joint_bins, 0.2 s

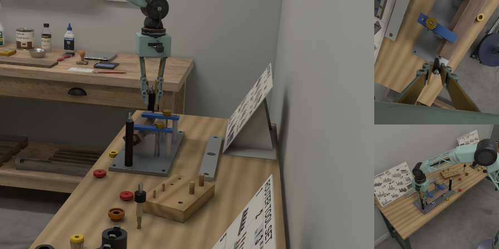R joints -7 35 88 0 57 99, 852 105 996, 1 0 -100, -100 3 -1, 25. Torso joints 13. Camera 386 -1909 1558, 28 91 -30, 96 -27 6

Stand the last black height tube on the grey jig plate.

128 128 128 128 128 128 56 128
